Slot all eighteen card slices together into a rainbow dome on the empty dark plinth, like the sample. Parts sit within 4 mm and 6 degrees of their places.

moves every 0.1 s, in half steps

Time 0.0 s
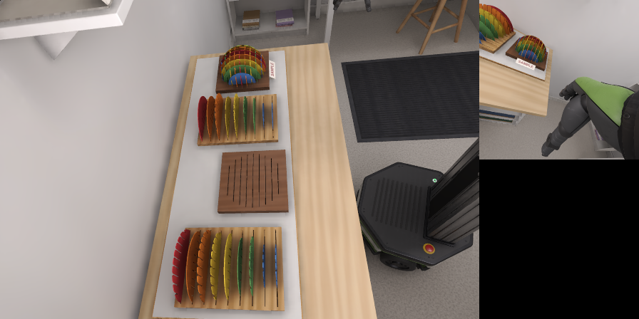C557 R575666509500600500407500538096t515488623i521606624m504606625r487607622e633554506

hold
Rm500498500
Ri498500500m500481499r500489501
Ri496500500m500456485r500458494
Ri495500500m502446462r502437467
Rm502461457r503451448
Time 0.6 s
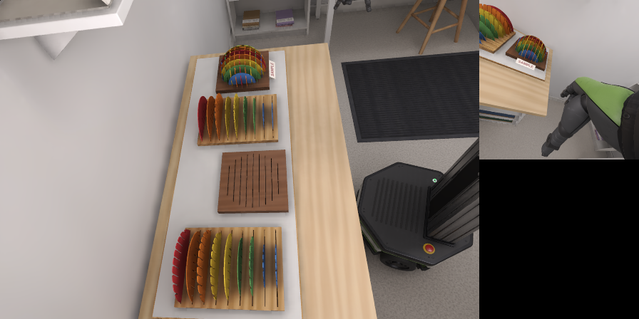C557 R576666509500600500407500538080t515488623i517606624m504560608r488561612e633554506

Ri498500500m502484470r502480459
Rr501497480
Rm500499494r500499493
Rt500501500i500499500m500500496r500500495
R500498496500494498500t500509501i500491501m500500497
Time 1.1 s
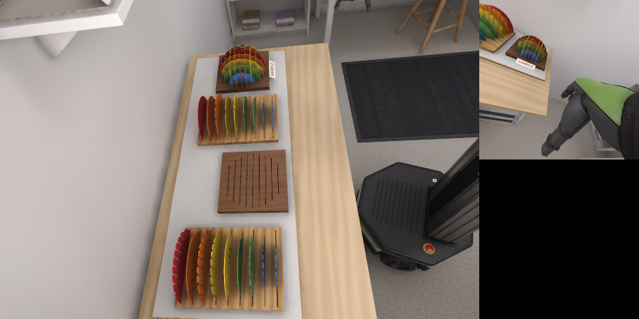C557 R575666509500600500407500538071t515488623i515605624m506544576r490539568e633554506

R502494492502482496500t500514501i500488501
R503488486502466492500t500515501i500485501
R507482478502450490500t500513500i500486500
R509476474504438492500t500513500i500487500
R509472472504432494500t500513500i500488500
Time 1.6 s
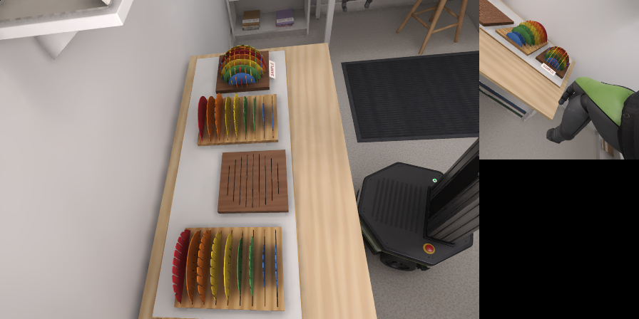C557 R577662504506600504400506496036t515511624i515581625m506544574r490540566e638552507

R509468474504430498500t500512500i500488500
R509464474504430502500t500510500i500488500
R509462474502430506500t500509500i500488500
R509460476502430510500t500509500i500489500
R511458476503430514500t500510500i500495500
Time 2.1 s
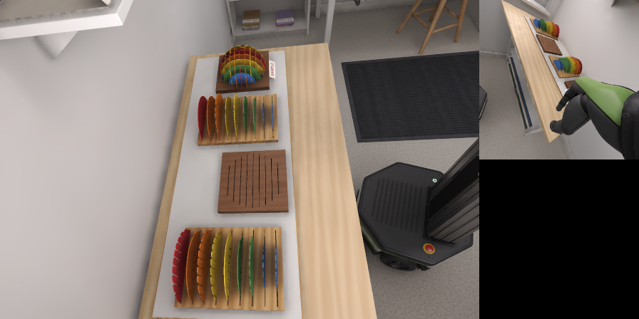C557 R579652497497600509423503437011t515527625i516563626m506544574r490540566e645549507

R513456476501432518500t500501500
R513454478501432522500t500504499i500494499m500500498r500500498
R513452478501434524500t500503500i500498500m500499500r500500499
R515452477499436526500t500504499i500497499m500499500
R515450477497436530500t500505499i500496499m500500498r500501498
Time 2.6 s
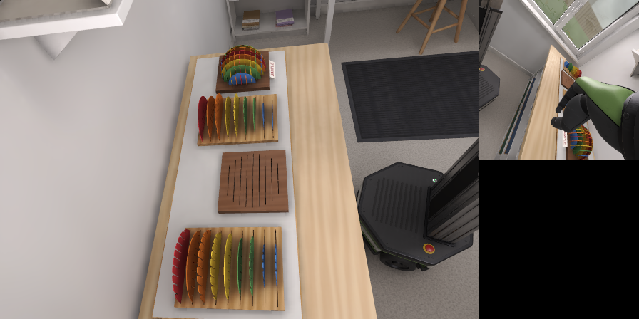C557 R582639491471596499474492404003t515533624i516558625m506543574r490540565e651547507

R517450479497440532500t500501500i500502500m500501500r500500501
R517452481497446530500t500499501
R515462485497458524500m500500502
R510472490497470518500
R506484494498484510500
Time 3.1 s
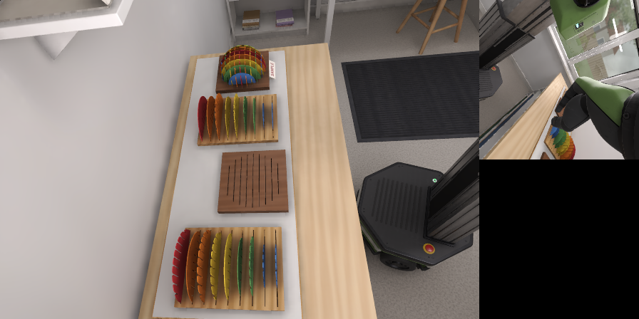C557 R584629486454587483515488402004t515533625i516561625m506544574r490540566e656547507

hold
hold
R500502500500500500500
B499500504
B495500515
B489500530
